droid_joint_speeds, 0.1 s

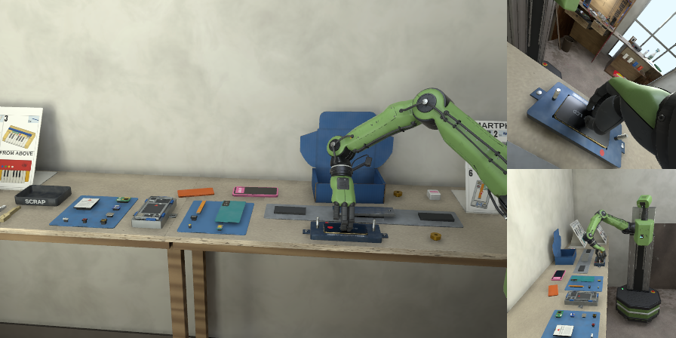R joints -47 135 76 72 53, 470 -375 33, 0 0 -100, -12 99 0, 10, tips 16 39 121, 23 66 123, 6 62 123, -10 40 63. Torso joints 507. Base. Camera 447 978 675, 20 -92 -34, -98 -21 0

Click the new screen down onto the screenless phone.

[0.02, -0.02, 0.00, 0.01, -0.01, 0.72, -0.005, -0.089, 0.021, 0.005, 0.041, 0.014, 0.004, 0.041, 0.013, 0.000, 0.000, 0.025, 0.000, 0.000, 0.000, 0.00]
